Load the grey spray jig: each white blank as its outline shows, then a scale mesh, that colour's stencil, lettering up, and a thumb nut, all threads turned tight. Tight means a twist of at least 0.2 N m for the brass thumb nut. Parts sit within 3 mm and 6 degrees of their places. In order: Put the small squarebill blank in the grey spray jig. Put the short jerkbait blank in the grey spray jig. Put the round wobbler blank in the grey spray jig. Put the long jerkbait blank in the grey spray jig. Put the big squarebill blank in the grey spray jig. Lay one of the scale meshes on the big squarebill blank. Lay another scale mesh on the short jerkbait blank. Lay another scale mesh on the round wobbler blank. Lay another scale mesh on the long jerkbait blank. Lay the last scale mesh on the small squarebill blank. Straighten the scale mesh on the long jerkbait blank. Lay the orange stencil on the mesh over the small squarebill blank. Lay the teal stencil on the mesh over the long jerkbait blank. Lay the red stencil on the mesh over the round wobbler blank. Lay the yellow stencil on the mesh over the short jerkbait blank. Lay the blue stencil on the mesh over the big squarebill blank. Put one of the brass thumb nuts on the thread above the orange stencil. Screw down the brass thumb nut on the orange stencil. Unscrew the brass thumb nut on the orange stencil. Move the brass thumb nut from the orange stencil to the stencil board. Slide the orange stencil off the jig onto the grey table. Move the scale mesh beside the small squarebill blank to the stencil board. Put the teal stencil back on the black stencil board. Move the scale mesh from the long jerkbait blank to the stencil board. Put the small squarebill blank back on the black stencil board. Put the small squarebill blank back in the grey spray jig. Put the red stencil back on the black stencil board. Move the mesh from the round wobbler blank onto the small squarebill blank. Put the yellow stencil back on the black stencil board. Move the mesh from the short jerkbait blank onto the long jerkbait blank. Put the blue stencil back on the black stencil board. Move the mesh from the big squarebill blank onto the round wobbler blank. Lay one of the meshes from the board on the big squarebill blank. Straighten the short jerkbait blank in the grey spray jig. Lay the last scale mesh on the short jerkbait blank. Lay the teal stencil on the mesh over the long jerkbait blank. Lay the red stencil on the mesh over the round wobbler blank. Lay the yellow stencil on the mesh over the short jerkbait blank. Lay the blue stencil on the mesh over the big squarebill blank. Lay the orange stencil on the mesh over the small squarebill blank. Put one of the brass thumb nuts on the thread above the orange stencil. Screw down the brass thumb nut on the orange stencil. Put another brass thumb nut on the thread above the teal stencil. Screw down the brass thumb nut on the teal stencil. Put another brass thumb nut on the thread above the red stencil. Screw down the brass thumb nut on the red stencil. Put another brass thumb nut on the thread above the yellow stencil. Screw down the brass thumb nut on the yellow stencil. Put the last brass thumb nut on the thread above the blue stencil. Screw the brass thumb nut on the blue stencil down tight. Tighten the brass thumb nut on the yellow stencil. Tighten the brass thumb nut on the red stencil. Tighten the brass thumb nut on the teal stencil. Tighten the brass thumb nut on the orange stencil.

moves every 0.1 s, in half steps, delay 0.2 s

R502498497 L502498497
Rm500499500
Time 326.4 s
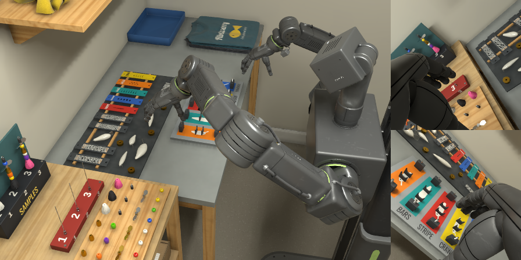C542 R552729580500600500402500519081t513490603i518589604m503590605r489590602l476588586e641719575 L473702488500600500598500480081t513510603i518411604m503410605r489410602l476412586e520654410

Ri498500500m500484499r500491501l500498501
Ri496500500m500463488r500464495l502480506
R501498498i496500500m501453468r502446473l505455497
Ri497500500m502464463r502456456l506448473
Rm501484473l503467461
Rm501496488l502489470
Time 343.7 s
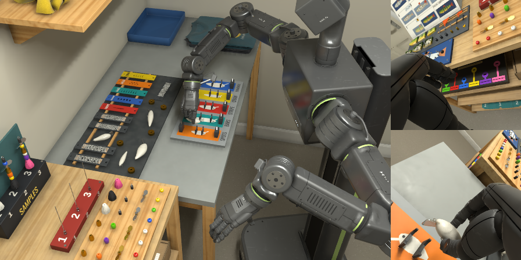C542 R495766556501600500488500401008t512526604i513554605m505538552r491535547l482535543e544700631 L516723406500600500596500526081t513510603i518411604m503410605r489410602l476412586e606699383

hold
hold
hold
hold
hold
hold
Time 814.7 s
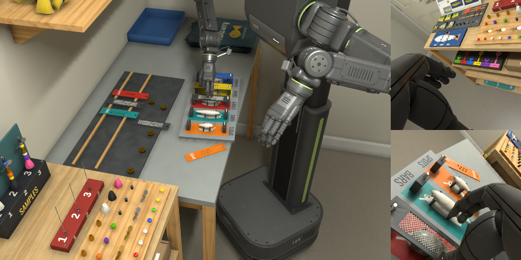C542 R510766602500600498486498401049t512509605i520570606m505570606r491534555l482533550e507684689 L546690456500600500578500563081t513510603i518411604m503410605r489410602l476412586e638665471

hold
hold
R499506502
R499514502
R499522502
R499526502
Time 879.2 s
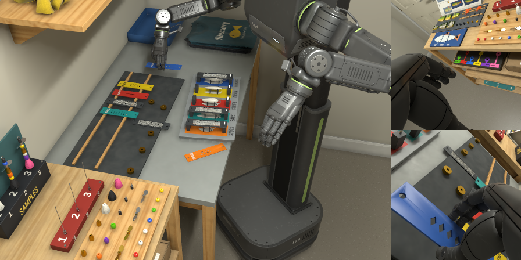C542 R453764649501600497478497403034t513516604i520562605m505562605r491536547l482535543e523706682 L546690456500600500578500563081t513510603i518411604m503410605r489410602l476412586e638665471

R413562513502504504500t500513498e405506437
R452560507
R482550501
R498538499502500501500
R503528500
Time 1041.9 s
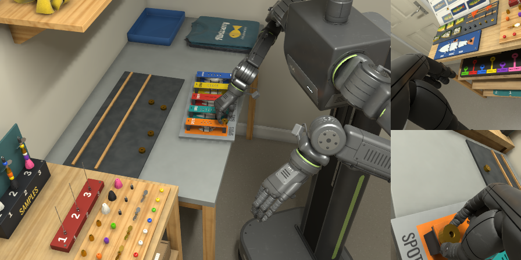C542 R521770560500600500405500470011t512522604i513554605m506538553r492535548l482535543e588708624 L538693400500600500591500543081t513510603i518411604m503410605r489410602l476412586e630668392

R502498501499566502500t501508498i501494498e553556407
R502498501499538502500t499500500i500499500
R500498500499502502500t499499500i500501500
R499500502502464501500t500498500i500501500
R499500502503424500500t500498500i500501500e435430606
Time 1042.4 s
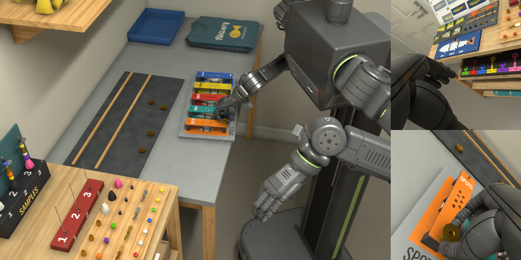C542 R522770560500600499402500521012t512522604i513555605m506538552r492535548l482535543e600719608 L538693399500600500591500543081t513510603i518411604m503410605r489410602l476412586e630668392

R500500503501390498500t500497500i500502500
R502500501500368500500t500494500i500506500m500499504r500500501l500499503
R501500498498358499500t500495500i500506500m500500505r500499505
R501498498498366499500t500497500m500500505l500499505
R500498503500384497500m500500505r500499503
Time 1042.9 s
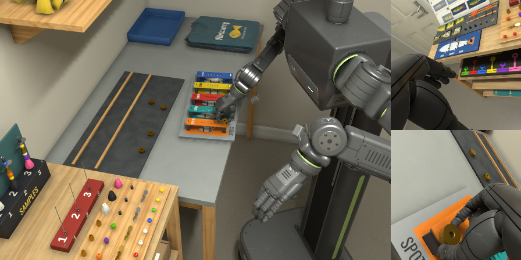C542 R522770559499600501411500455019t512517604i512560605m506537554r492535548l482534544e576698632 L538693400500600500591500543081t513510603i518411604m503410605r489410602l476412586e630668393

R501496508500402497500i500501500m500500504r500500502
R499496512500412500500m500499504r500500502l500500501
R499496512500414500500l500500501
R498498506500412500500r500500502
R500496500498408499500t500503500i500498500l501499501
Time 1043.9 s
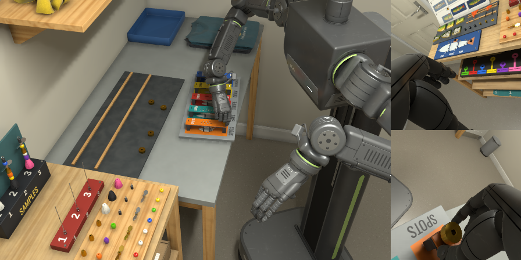C542 R522770560499600501546501411016t512519604i513559605m506536562r492534555l482533550e543689630 L537693400500600500591500543081t513510603i518411604m503410605r489410602l476412586e630668393

R502498501500504500500t500501500i500498500
R502500501502556501500t501507498i501494498m500500499r500500499l500500499
R502500501500588500500t501512496i502488496m500500497r500500497l500500498
R502500501500604500500t502514496i502487496
R500500503500608500500t502514496i502487496m500500497l501500498
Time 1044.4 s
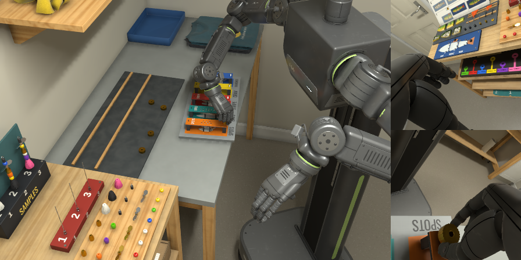C542 R522770560500600500557501418011t512522604i513555605m506536562r492534555l482533549e543689631 L537693400500600500591500542081t513510603i518411604m503410605r489410602l476412586e630668393

R500498503500604500500m500500497r500500498l501501498
R500498503499596502500t503513497r500500498
R502498501497592500500m500500497r500500498l500500498e539494514
R501498498496590502500
R501498498496592502500m500500497r500500498l500500498
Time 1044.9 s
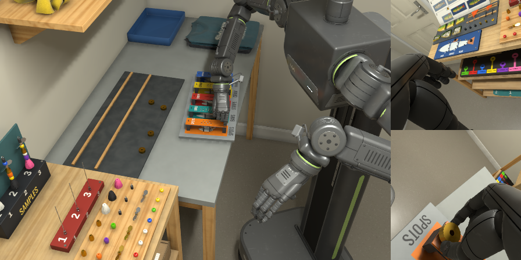C542 R522770560500600502485502401009t512524604i513555605m506536557r492534551l483534546e549681636 L538693399500600500591500543081t513510603i518411604m503410605r489410602l476412586e630668393

R500498500498598503500
R499498502499606504500
R499498504500612503500t505514496m500501499r500501498l500501499
R499498504500614503500
R499498504502614501500
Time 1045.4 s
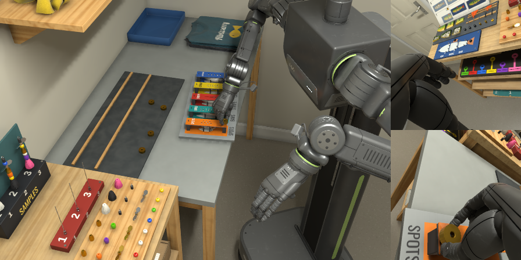C542 R522770559501600500425501434010t510522604i513553605m506536554r492534549l482533544e572695634 L537693400500600500591500542081t513510603i518411604m503410605r489410602l476412586e630668393

R500498503502612501500
R500498503502600501500t504515496m500501499r499501499l500501499
R502498501502582501500
R502498501502552501500
hold
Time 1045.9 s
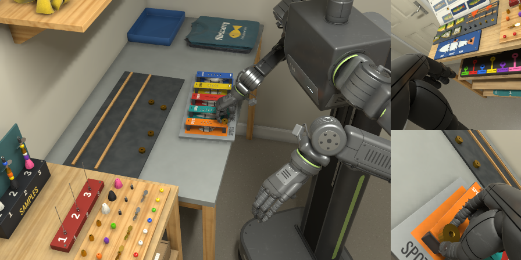C542 R522770560500600499400500506011t512523604i513554605m506538553r492535547l482535543e598718611 L538693400500600500591500543081t513510603i518411604m503410605r489410602l476412586e630668392

hold
hold
hold
hold
hold
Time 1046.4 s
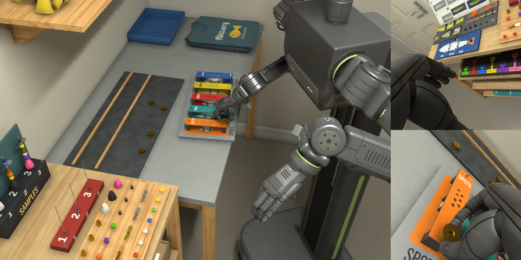C542 R522770560500600500403500522011t512523604i513554605m506538552r491536547l482535543e601720606 L538693400500600500591500543081t513510603i518411604m503410605r489410602l476412586e630668393

hold
R499498502
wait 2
Rt502507498i500494498
R499498502497496500500t499500500i500500501
R499498502499472502500t500499500i500501500e478474546
R500500500500442500500t500499500i500502500
R500500500503404500500t500499500i500502500
R500500500501378498500t500498500i500503500e363376645
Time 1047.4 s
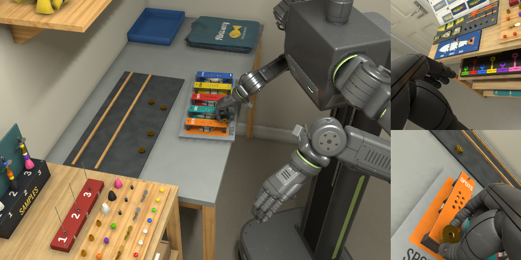C542 R521770560499600500400499508014t512520605i513555605m506538552r491536547l482535543e598717612 L538693399500600500591500543081t513510603i518411604m503410605r489410602l476412586e630668393

R500500500498362499500t500495500i500506500m500499504r500500502l500499503
R503500500498358499500t500495500m500499505r500499503
R502500504500374497500t501497500i500504500m500500505r500498506l501498505
R501498508500394497500m500500505r500499505l500499503
R500498510501408498500i500501500m500500505l500500502
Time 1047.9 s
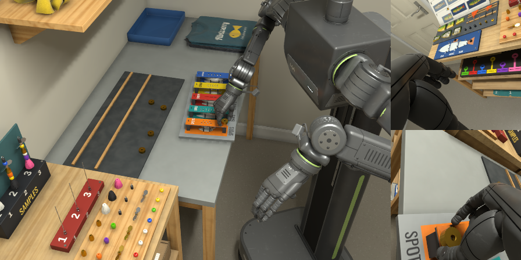C542 R522770558500600500436500423022t512515605i513562605m506537557r491534550l482534546e563690636 L537693400500600500591500543081t513510603i518411604m503410605r489410602l476412586e630668393

R500496510500414500500r500500503l500500501
R500496507500414500500t500501500r500500502l500500501
R500496503498412499500
R501496498497400498500t500506500i500496500m499499501r500500501l501499502
R502496497497382498500
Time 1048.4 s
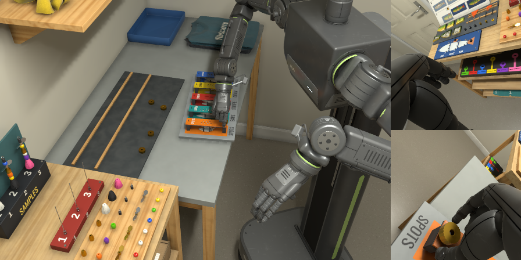C542 R522770560499600502496502400022t513515605i513563605m506537562r491534555l481533549e548681635 L537693400500600500591500542081t513510603i518411604m503410605r489410602l476412586e630668393

R502496497497374498500i500496500
R502496497497384498500t500505500i500496500
R501498498498420499500t499504500i499496500
R501498498501478498500t499501500
R502500501501532498500t499504499i500497499m500501499r500500499l500500499
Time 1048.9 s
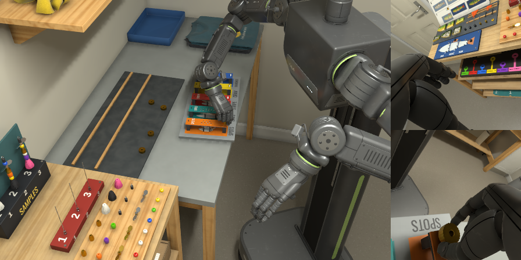C542 R522770560499600500569500428012t513522605i513557605m505536562r491534556l482532550e541692628 L537693400500600500591500543081t513510603i518411604m503410605r489410602l476412586e630668393

R502500501500574500500t500509498i501492498m500500498r500500498l500500498
R502500501500596500500t501513496i502489497m501500497l501500498
R502500501500606500500t502513496i502488497r500500497l501500498
R500500503500608500500t503513496i502488496m500500497l501501498
R502498501499602502500t504515496i502487496r500500498
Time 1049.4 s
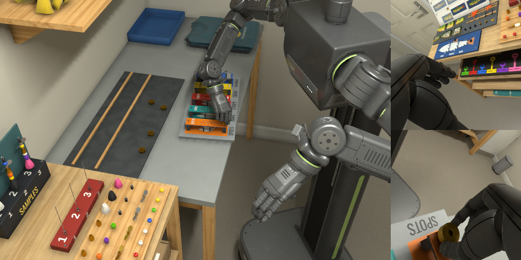C542 R521770560500600501529501404010t511524604i513555605m506536560r492534553l483532548e545686633 L538693400500600500591500543081t513510603i518411604m503410605r489410602l476412586e630668393

R503498500499596502500i501486496m500500497r500500498l500500498e533480516
R504498498496594502500t503513496r500500498l500500498
R502498497496594502500e575534510
R502498497496600502500t503514496m500500497r500500498l500501498
R500498500498606503500
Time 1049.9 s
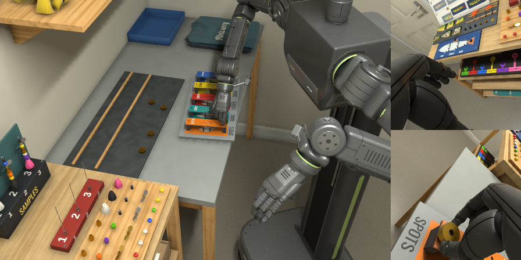C542 R522770560501600501459501409010t511523604i513554605m506536556r492534550l482533545e553683636 L537693400500600500591500543081t513510603i518411604m503410605r489410602l476412586e630668393

R499498502499612504500t506516496i502490497r500501498
R499498504502614504500
R499498504502614501500m500501499l500501499
R500498503502614501500
R502498501502604501500t506517495m500501499r500501499
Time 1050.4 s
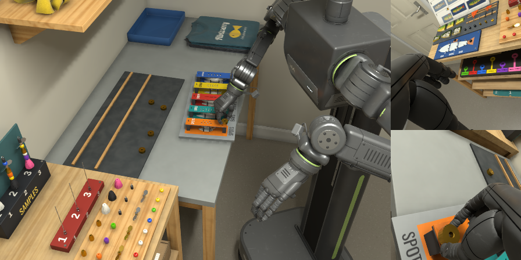C542 R521770560500600500406500465010t511522604i513553605m506536553r492534548l482534543e584704628 L538693400500600500591500542081t513510603i518411604m503410605r489410602l476412586e630668392

R500498500502588501500t505515496i501490497e578582376
R500498500500562500500t502507499i500495499
R500498500499534502500t500499500i500499500r500499501
R500500500499494502500t500499500i501501500
R499500502502456501500t500498500
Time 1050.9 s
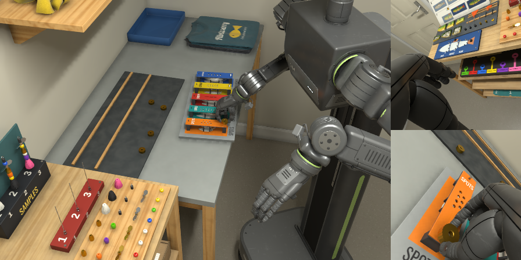C542 R522770560500600499402500521012t511522605i513555605m506537552r492535548l482535543e600720607 L538693400500600500591500543081t513510603i518411604m503410605r489410602l476412586e630668392

R499500502503416500500t500498500i500502500e425424616
R499500502501384498500t500496500i500504500
R500500500500364500500t501494500i499506500m500499504r500500502l500499503
R501500498498356499500i499505500m500498506r500501504
R502498501498368499500t501498500i499504500m500498506r500500504l500498505
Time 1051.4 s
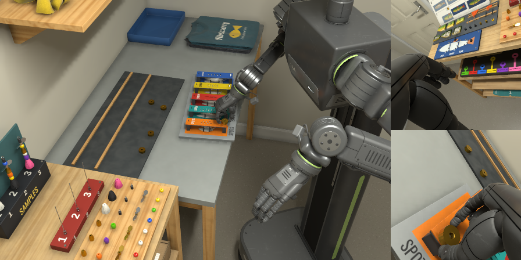C542 R521770559500600501408500461019t511517605i513559605m506537553r492534549l482535543e583704628 L538693400500600500591500543081t513510603i518411604m503410605r489410602l476412586e630668393

R501498506500388497500m500500505l500500503
R500498510501404498500m500501504r500500502l500500502
R499498512500410500500l500500501
R498496509500412500500m500501502r500500502l500500501
R499496504498410499500l500500501
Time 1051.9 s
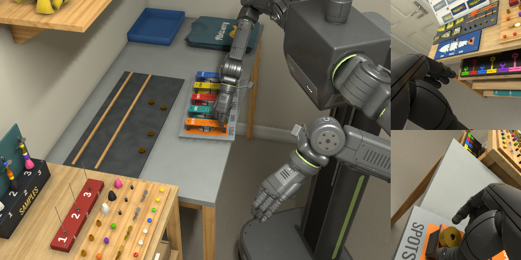C542 R522770559500600501469501405022t512515605i512563605m506536561r492534553l482533548e551682636 L537693400500600500591500543081t513510603i518411604m503410605r489410602l476412586e630668393

R501496498497400498500t500505500i500496500r500499502l501499502
R504496495497382498500t500506500i500495500
R504494495497374498500
R502496497497382498500t500505500i500495500
R501496498498414499500t500502500i500497500
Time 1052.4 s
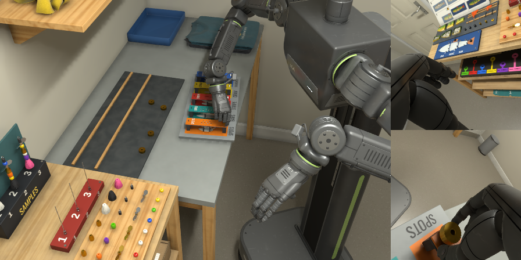C542 R522770560499600501544501410016t512520605i513559605m506537562r492533556l482532550e544687631 L537693400500600500591500543081t513510603i518411604m503410605r489410602l476412586e630668393

R500498500500472500500t501505499i501495499r500500499l500501499
R502498501501526498500t501510498i501491498m500500498r500500498l500500498
R503500502501570498500t501515496i502486496m500500497r500500497
R502500501500594500500l501500498
R502500501500606500500t503516496i502486496m500500497r500500497l501500498
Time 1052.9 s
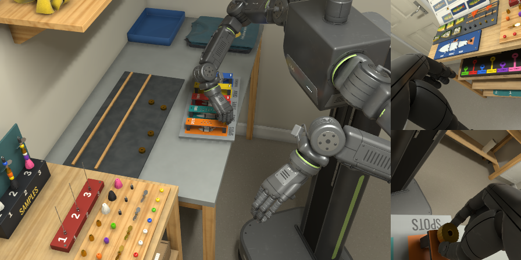C542 R522770560500600500558500419011t512523604i513555605m506537560r492533554l482533549e542690630 L537693400500600500591500543081t513510603i518411604m503410605r489410602l476412586e630668393

R500500503502608501500
R500500503499604502500m500500497r500500498l500500498
R502500501499598502500t504514496i502487496r500500498l500500498e531478518
R504500498496594502500t503512496i501488496m500500497r500500498e549506514
R502500497496594502500t503510497i501489497r500500498l500500498
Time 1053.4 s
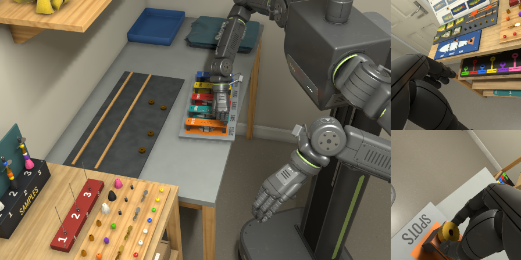C542 R521770560500600502485502401010t512524604i513555605m506537556r492533551l483533546e548681635 L538693399500600500591500543081t513510603i518411604m503410605r489410602l476412586e630668393

R501498498496598502500i501490497m500500498e603560501
R500498500498606503500t505515496i502489497m500501498r499501499l500501499
R499498504499612504500t506517496i502489497r499501499
R499498504500614503500
R499498504502614501500t506517495r500501499l500501499e658624403
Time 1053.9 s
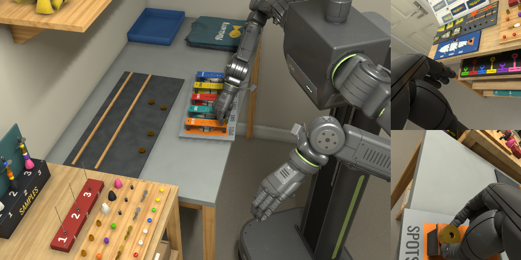C542 R521770560501600500424500435011t510522604i513553605m506538553r492534548l482533544e570694635 L537693400500600500591500542081t513510603i518411604m503410605r489410602l476412586e630668393

R500498503502614501500
R500500503502604501500t505514496i501490497r500501499e611604368
R500498500502590501500t505513497i501491497r500501499l500501500
R500498500502564501500t505512497
R500498500502538501500t504512497i501492497r500501499
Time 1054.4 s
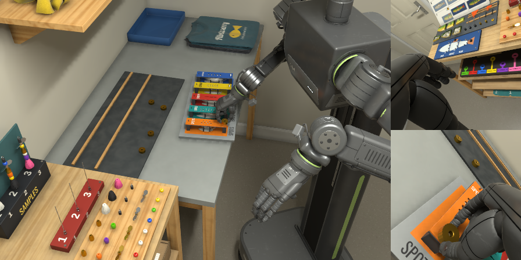C542 R522770560500600500400500507011t512523604i513554605m506538553r492535547l482535543e598717612 L538693400500600500591500543081t513510603i518411604m503410605r489410602l476412586e630668392

hold
Rt504514496i501490497
Rt504515496i502488497
R497498500500500500500t504516495i502487496
hold
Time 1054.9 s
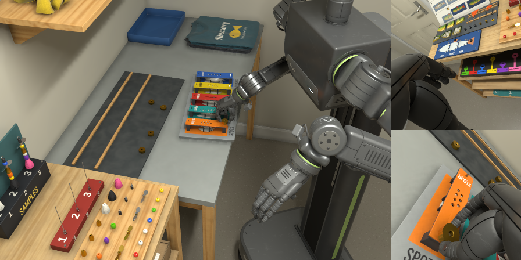C542 R522770560500600500403500523011t512523604i513554605m506538553r492536547l482535543e601721605 L538693400500600500591500542081t513510603i518411604m503410605r489410602l476412586e630668392

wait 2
R497498500499500502500t503511497i501491497
R497498500499496502500t501503499i501497499
R498500499499472502500t500499500i500501500
R498500499500442500500t500499500i500502500e453450587
R499500502501406498500t501499500i500502500
R500500503501378498500t500499500i500503500
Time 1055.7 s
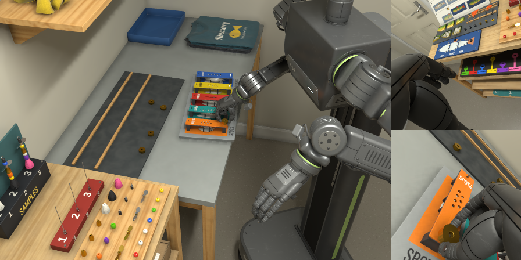C542 R521770560499600500401499514013t512521605i513555605m506538553r492536547l482535543e599717611 L538693400500600500591500543081t513510603i518411604m503410605r489410602l476412586e630668392

R502500501500362500500t500495500i500506500m500499502r500500501l500500501e324350639
R501500498498358499500t499495500m500499505r500499503l500498502
R500498503498374499500r500498506l501497503
R500498507500392497500t500499500i500502501m500500505r500499504l500499503
R500496510501406498500m499500505l500500502
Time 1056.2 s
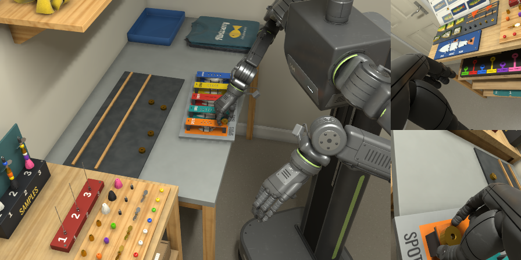C542 R522770558500600500429500429021t512516605i513562605m506537556r492535549l482534544e564690636 L538693400500600500591500543081t513510603i518411604m503410605r489410602l476412586e630668393

R499496512500412500500i500501500r500500502l500500502
R498498509500412500500
R500498503497408500500t500501500i500499500m500500501r500499503l501500503
R501496498497394498500t500506500i500495500
R504496495497376498500r500500502
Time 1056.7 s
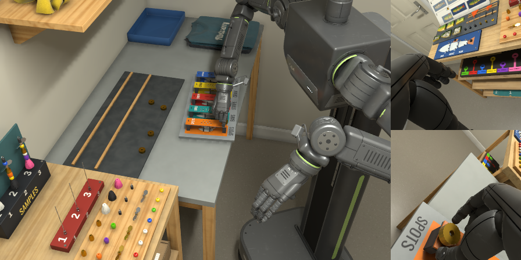C542 R521770560500600502491502400022t513515605i513563605m505537562r492534553l482533548e547682635 L537693400500600500591500542081t513510603i518411604m503410605r489410602l476412586e630668392

R502496497497374498500t500505500i500495500
R502496497498386499500t500505500i500495500
R501496498498432499500t500501500i500499500
R500498500501490498500t500506499i500494499m500500499r500500499l500500499
R502500501501544498500t500512497i501490497m500500497r500500497l500500498
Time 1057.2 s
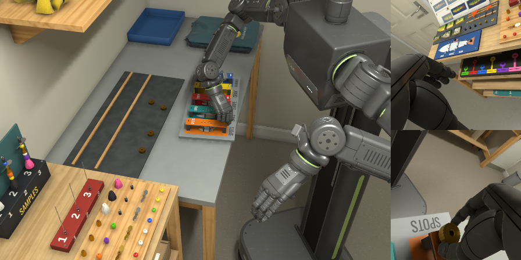C542 R522770560499600500568500426013t513522605i513557606m505537562r492534556l482533550e541692628 L537693400500600500591500543081t513510603i518411604m503410605r489410602l476412586e630668393

R503500500500580500500t501513496i502488496
R502500501500598500500t502514496i502488497m500500497l500500498
R502500501500606500500t503515496m500500497r500500498l501500498
R500500503502606501500t503516495i501487496r500500498
R502498501499602502500m500500497r500500498l500500498
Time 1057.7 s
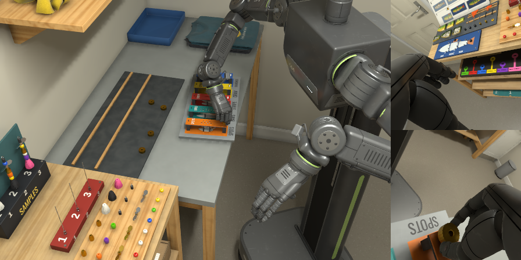C542 R522770560500600501533501406010t511523604i514555605m505537559r492534553l482533548e546685633 L538693400500600500591500543081t513510603i518411604m503410605r489410602l476412586e630668393

R503498500497596500500t503514496r500500498l500500498e539484518
R502498497496592502500m500500498r500500498
R502498497496590502500t503514496i502486496m500500498r500500498l500500498
R500498497498596503500e608566498
R498498499499604504500
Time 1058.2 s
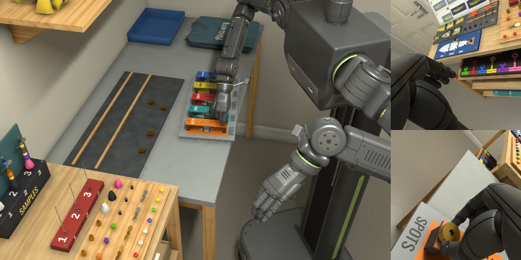C542 R522770560501600501462501407010t511524604i513555605m505537555r492534550l482533545e554683636 L537693400500600500591500542081t513510603i518411604m503410605r489410602l476412586e630668392

R498498503500612503500t506517496i502489497m500501499r499501499l500501499
R499498504500614503500
R499498504502614501500e657624394
R500498503502612501500t506516496i501491497r500501499l500501499
R499500502502602501500t506513497i501492498
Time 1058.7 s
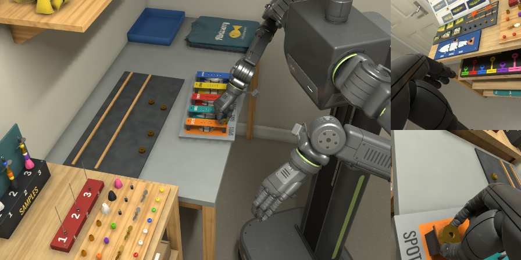C542 R521770560500600499409500459011t511522605i513553605m505538553r491534548l482534543e586705627 L538693400500600500591500543081t513510603i518411604m503410605r489410602l476412586e630668393

R500500500502586501500t504510497i500494498e573580377
R500500500500558500500t501504499i500497499
R498498499500528500500t499500500i501500500r500499501l500499501
R500500500500488500500t499499500i501501500
R500500500503450500500t500499500
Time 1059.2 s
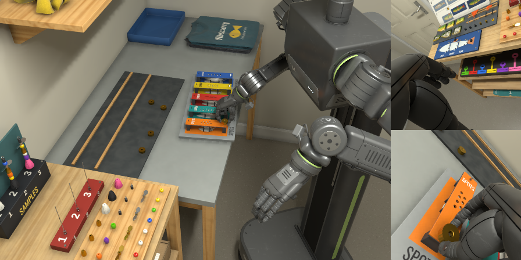C542 R522770560500600499402500520012t512522605i513555605m505538553r492535547l482535542e601720606 L538693399500600500591500543081t513510603i518411604m503410605r489410602l476412586e630668392

R499500502503412500500t500498500i500502500
R499500502500382500500t500495500i500504500e374384648
R500500500500364500500t500493499i499507500m500499504r500500503l501499502
R503500500498358499500t501495499m500500505r500499503l501499504
R502500501500370497500t501498500m500500505r500499503
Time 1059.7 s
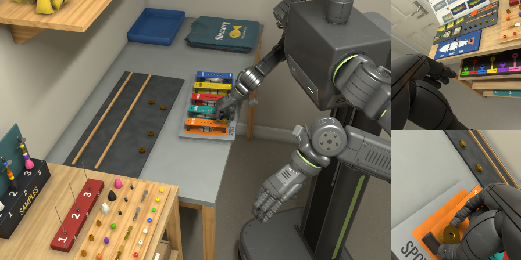C542 R521770559499600501405499469018t512517605i513558605m505538553r492534548l481534543e583704628 L538693400500600500591500543081t513510603i518411604m503410605r489410602l476412586e630668393

R501498506500388497500t501501500m500500505r500500504
R500496510501404498500m500499504l500500501
R499496512500410500500m500499503r500501503l500500501
R498498509500412500500m500500502r500500502l500500501
R499498504498408499500l500500501
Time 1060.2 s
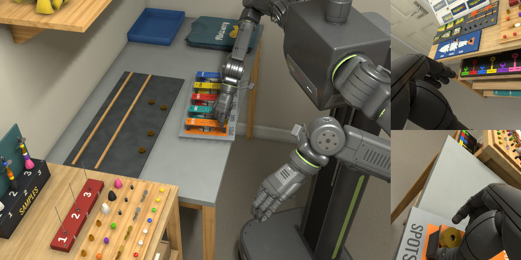C542 R522770559500600501464501407023t513515604i513563605m505537561r492534554l482533547e551682636 L537693400500600500591500543081t513510603i518411604m503410605r489410602l476412586e630668392

R501496498497398498500t500505500i500495500l500500502
R504494495497380498500
R504494495497374498500i500495500
R502496497497384498500t500504500i500495500
R501498498498420499500i500495500
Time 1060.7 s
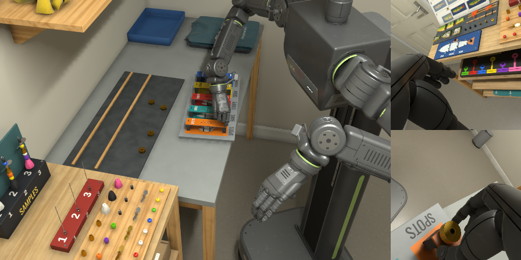C542 R522770560499600501537501407017t513519604i513559605m505537562r492533555l482533550e544688631 L537693400500600500591500543081t513510603i518411604m503410605r489410602l476412586e630668393

R502498501501478498500t500504500
R502498501501532498500t500501500i500498500
R502500501500574500500t500506499i501493498m500500499r500500499l501500499
R502500501500596500500t501512497i502487496m500500497r500500497l501500498
R502500501500606500500t501514496i502486495
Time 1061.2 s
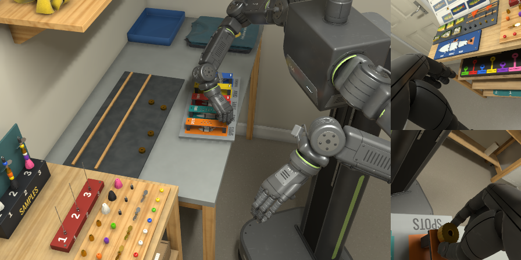C542 R522770560500600500562500421013t513521605i513556606m505537562r492533555l482533550e543690630 L537693400500600500591500543081t513510603i518411604m503410605r489410602l476412586e630668393

R500500503502608501500t502513496m500500497l500500498
R500500503499602502500t503514496i502486496m500500497r500500498l500500498
R502498501496596502500r500500498e534482515
R503498500496592502500m500500497r500500498l501500498
R502498497496592502500
